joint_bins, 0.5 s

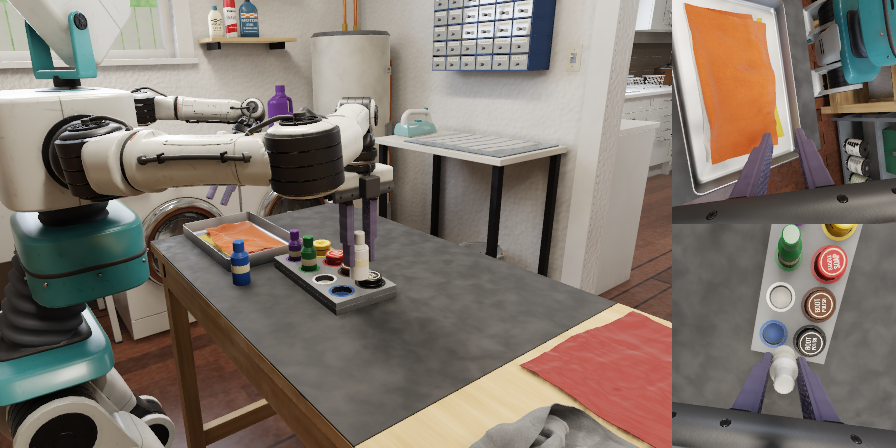R joints 96 61 -92 104 -86 93 -44, 449 -316 100, 0 -1 -100, 100 -5 0, 35. L joints 94 39 -98 74 -60 109 -52, 420 236 107, -55 -11 -83, -83 4 55, 32. Torso joints 321. Base. Camera -98 -976 448, 57 76 -31, 79 -61 -3

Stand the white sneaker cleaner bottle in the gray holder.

127 98 125 145 130 120 175 63 128 128 128 128 128 128 128 65 128 128 128 128
